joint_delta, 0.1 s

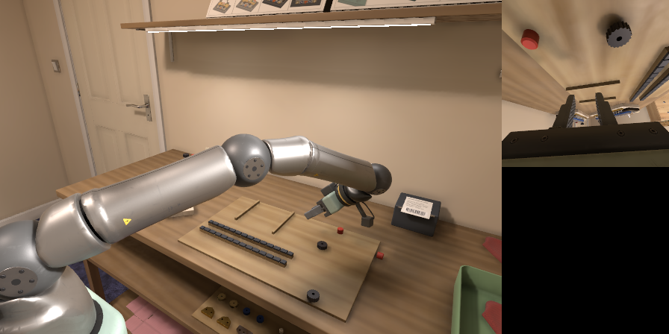R joints 31 69 -1 44 41 90 57, 669 -220 880, 10 70 -70, -99 14 0, 32. Torso joints 487. Base. Camera -76 -493 1343, 77 51 -38, 55 -83 0

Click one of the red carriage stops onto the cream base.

R501500500500500500499501 B499486500
